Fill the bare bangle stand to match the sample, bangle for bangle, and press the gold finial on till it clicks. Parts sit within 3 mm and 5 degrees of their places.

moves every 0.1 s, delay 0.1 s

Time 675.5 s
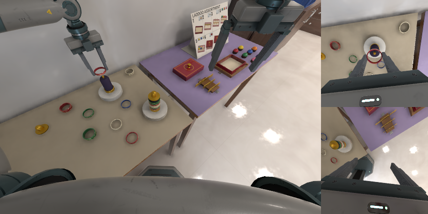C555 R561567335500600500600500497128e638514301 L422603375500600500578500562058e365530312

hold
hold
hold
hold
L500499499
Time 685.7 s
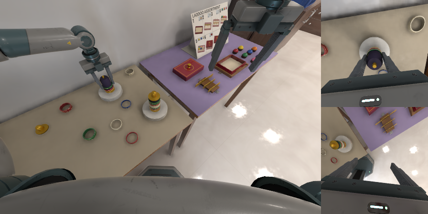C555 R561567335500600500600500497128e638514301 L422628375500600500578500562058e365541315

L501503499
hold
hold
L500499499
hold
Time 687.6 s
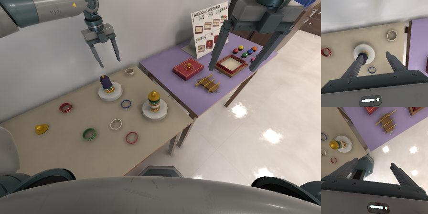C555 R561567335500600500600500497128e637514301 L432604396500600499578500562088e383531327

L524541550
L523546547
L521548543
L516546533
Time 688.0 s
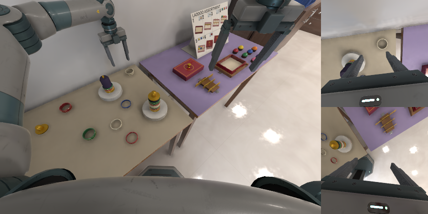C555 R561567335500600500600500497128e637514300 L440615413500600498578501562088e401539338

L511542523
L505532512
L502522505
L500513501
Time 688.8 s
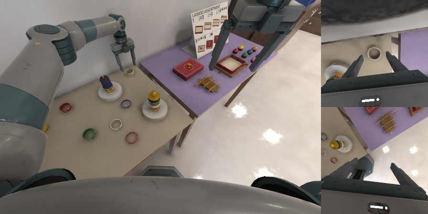C555 R561567335500600500600500497128e637514300 L445632422500600500578500562088e416551343

hold
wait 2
L500508498
L500517498
L500525498
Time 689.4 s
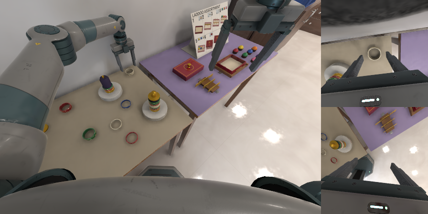C555 R561567335500600500600500497128e637514300 L445633423500600500578500562088e415552343

L499526498
L499520498
L499513498
hold
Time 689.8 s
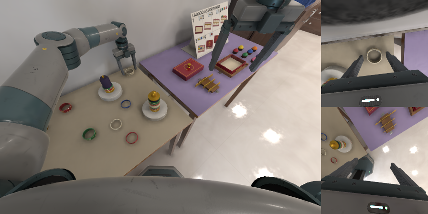C555 R561567335500600500600500497128e637514300 L445641422500600499578500562088e417556343

hold
hold
L500500499501500500460
L500500499501500500460
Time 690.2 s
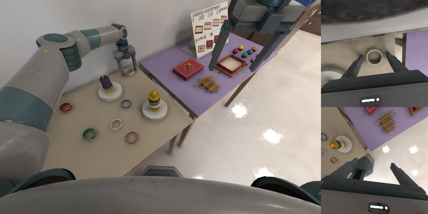C555 R561567335500600500600500497128e637514300 L445643422500600500578500562088e417557343

L499499498500500500467
L499499498500500500500
hold
hold
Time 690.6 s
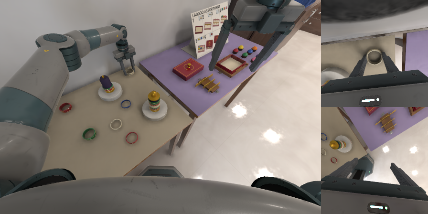C555 R561567335500600500600500497128e637514300 L445643422500600500578500562058e417557343

L500489498
L499477498
L498460494
L495447489
L491440479
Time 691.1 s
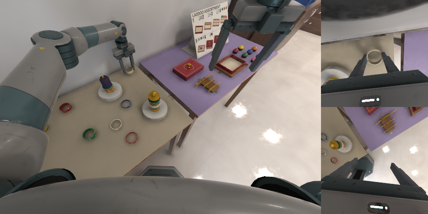C555 R561567335500600500600500497128e637514300 L445638422500600500578500562058e415554343

L486438470e461458485
L482440463
L480442458
L479445454
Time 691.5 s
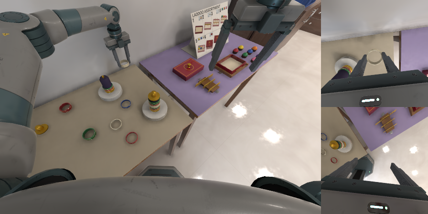C555 R561567335500600500600500497128e637514300 L441619415500600501578499562058e402540338

L478449451
L475458446
L473468442
L471480438
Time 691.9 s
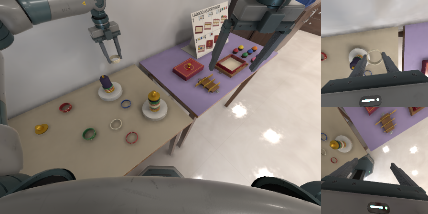C555 R561566335500600500600500497128e638514300 L434602400500600501578499562058e386530329

L470491438e452495461
L474503445
L481512457
L489516473
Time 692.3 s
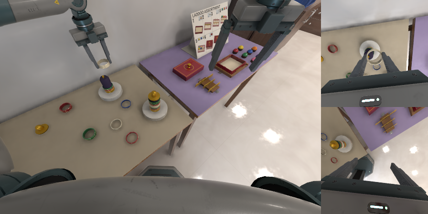C555 R561567335500600500600500497128e638514301 L425598382500600501578499562058e370528316

L495515486
L498511494
hold
hold
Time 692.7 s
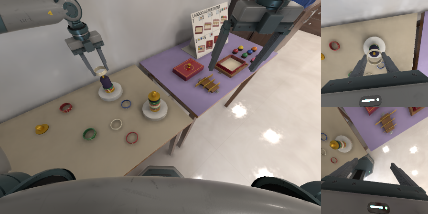C555 R561567335500600500600500497128e638514301 L423603375500600500578500562058e365530312

L500500499
hold
hold
hold
L500507499
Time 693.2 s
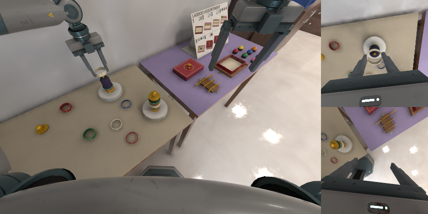C555 R561567335500600500600500497128e638514301 L422604375500600500578500562058e365531312

L500515500
L500528500
L500537500
L500543499e502519506
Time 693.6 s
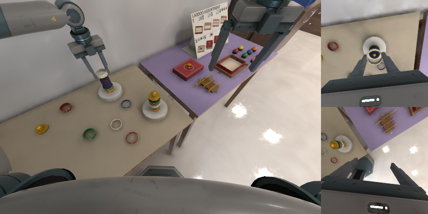C555 R561567335500600500600500497128e638514301 L422608375500600500578500562058e365533313

L500543499e503517506
L501537499
L500529499
L501518499
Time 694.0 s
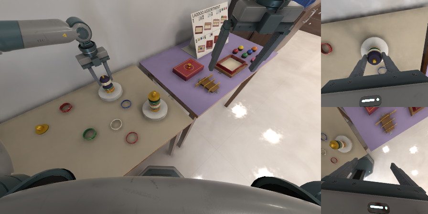C555 R561567335500600500600500497128e638514301 L422622375500600500578500562058e365538314

L500510499500500500531
L500504499
hold
hold
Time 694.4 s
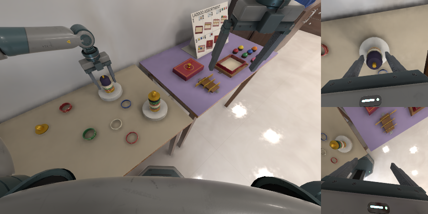C555 R561567335500600500600500497128e638514301 L422627376500600500578500562089e366540315

hold
hold
L500489498
L500477498
L500459499
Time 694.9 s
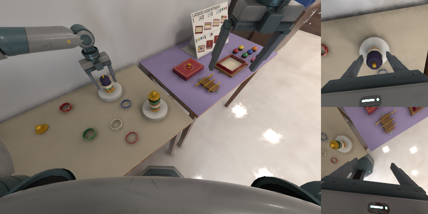C555 R561567335500600500600500497128e638514301 L422626375500600500578500562089e366540315

L501446499
L501437499
L500435499e503471496
L500442499
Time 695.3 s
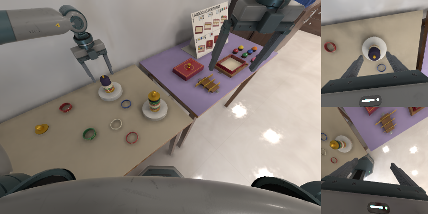C555 R561567335500600500600500497128e638514301 L423609375500600500578500562089e365534313

L500454498
L501471498
hold
L500494499
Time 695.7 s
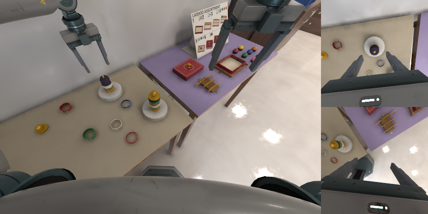C555 R561566335500600500600500497128e638514301 L422595375500600500578500562089e365527312

L500497499
hold
hold
B499500499
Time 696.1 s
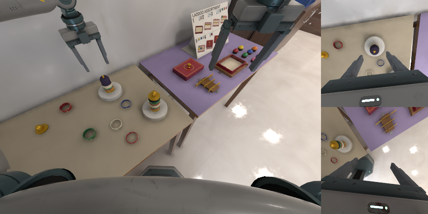C555 R561566335500600500600500497128e638514301 L422594375500600500578500562089e366526312

B491498499
B476495498
B461492497
B453491496
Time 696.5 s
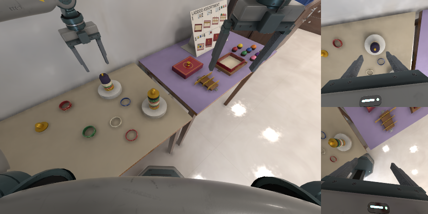C555 R561567334500600499600500496128e638514300 L423595374500600499578501562089e366526311

B452491496
B459492496
L500504505500500500500 B473494497
hold
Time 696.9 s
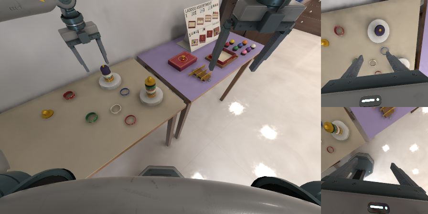C554 R561566336500600500600500497128e637514305 L422594376500600501578500562089e365526315

L499503504
hold
hold
hold
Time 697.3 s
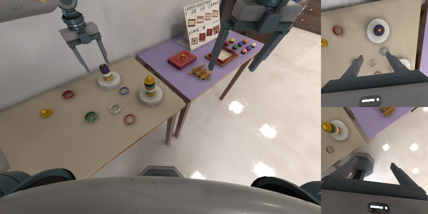C555 R561567335500600499600500497128e638514300 L423595375500600500578500562089e366526311

hold
hold
hold
hold
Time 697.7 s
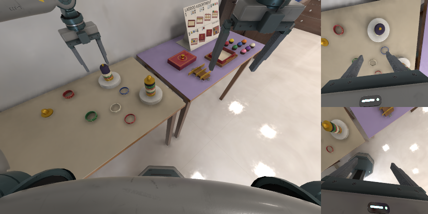C555 R561566335500600500600500497128e638514301 L422594375500600500578500562089e365526312

hold
hold
hold
hold
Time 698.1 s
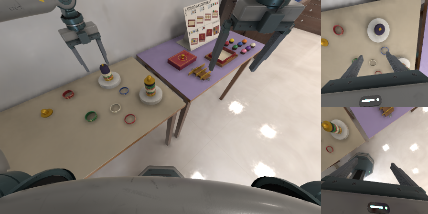C555 R561566335500600500600500497128e638514301 L422594375500600500578500562089e366526312

L501500498
L506504492
L512509483
L522517470
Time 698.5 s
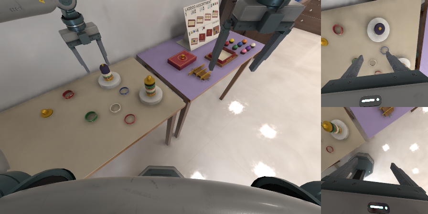C555 R561566335500600500600500497128e638514301 L423595374500600500578500562089e365526311

L530524459
L536530452
L539532448e504507506
L541533446
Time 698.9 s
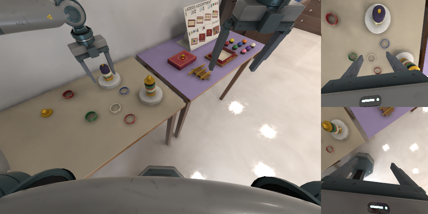C555 R561566335500600500600500497128e638514301 L433603362499600501578500562089e365529311

L541533445
L541533445
L541533445
L540534446
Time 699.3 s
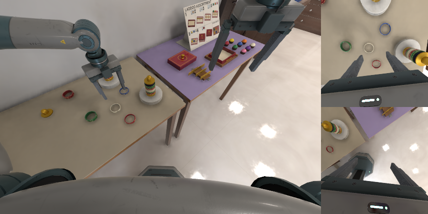C555 R561566335500600500600500497128e638514301 L446614345499600501578500562089e367531315

L538535449e527515526
L531536458
L522535469
L513529482
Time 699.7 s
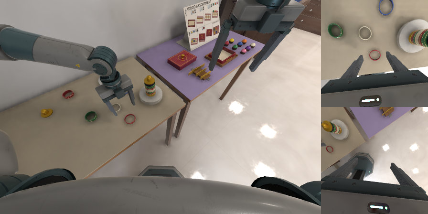C555 R561566335500600500600500497128e637514301 L457625330499600501578500562089e375536323

L506521490
L502512496
L500506498
L500502499
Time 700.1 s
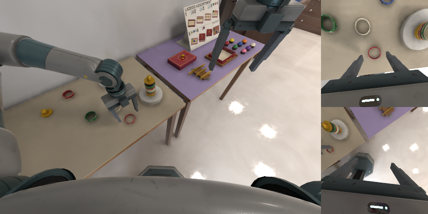C555 R561566335500600500600500497128e637514301 L459632327500600500578500562089e378541326

hold
hold
L500509499
L500518499
L500525498
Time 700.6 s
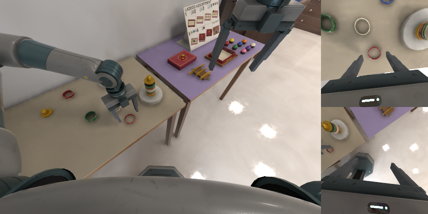C555 R561566335500600500600500497128e637514301 L459633327500600500578500562089e378542326

L500526499e505516504
L500520499
L500513499
hold
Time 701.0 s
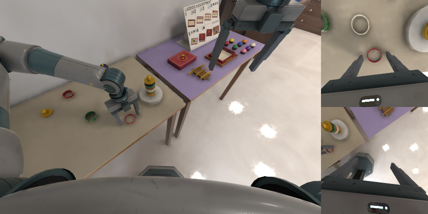C555 R561566335500600500600500497128e638514301 L459641327500600500579500562089e379547327

hold
hold
L500499499500500500460
L500499499500500500460
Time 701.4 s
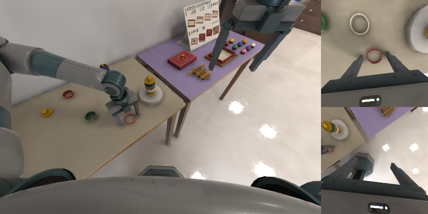C555 R561566335500600500600500497128e637514301 L459643327500600500578500562089e379548327

L500499500500500500460
L500499500500500500487
hold
hold
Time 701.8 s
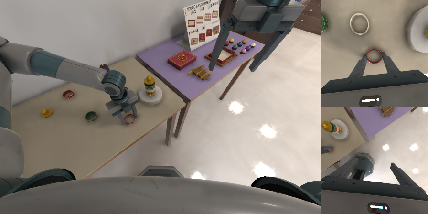C555 R561566335500600500600500497128e637514301 L459643327500600500578500562058e379548327

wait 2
L499489499
L499478500
L495461506
L490450514
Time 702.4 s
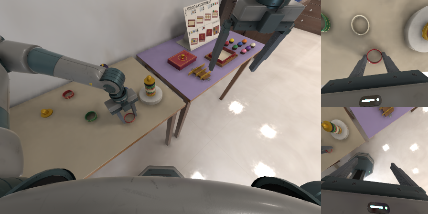C555 R561567335500600500600500497128e637514301 L459639327500600500578500562058e379547327

L482447528e481466482
L475451539e481470480
L470457548e481476480
L467462553e483482482
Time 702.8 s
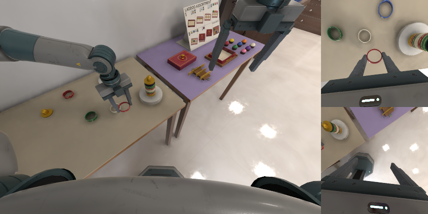C555 R561567335500600500600500497128e637514301 L453623337500600500578500562058e374537322

L466464555
L466465556
L466465555
L466465556
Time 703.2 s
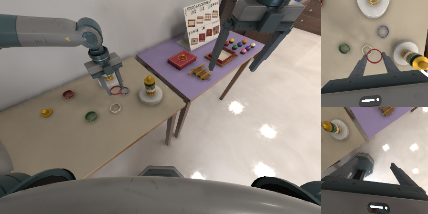C555 R561566335500600500600500497128e638514301 L443612354500600499578500562058e369531316

L465466556e503490500
L465468557e507490504
L464473558e511493508
L463480559e514497512
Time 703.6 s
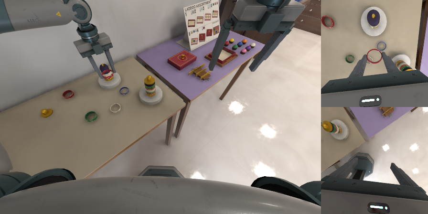C555 R561566335500600500600500497128e638514301 L432602373501600499579500562058e369529315

L462488560e518501516
L463495559
L469505551
L476512539
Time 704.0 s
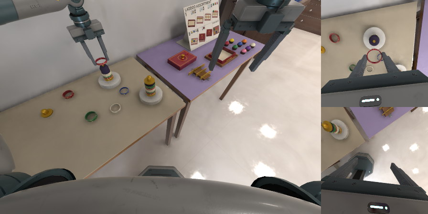C555 R561566335500600500600500497128e638514301 L420598392501600499579500562058e373528319

L485516524
L493515511
L497510504
L499506500
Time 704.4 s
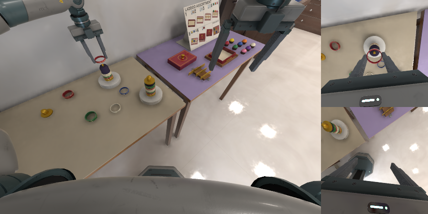C555 R561566335500600500600500497128e638514300 L415602400500600500578500562058e377531323

hold
hold
hold
hold
L501505499
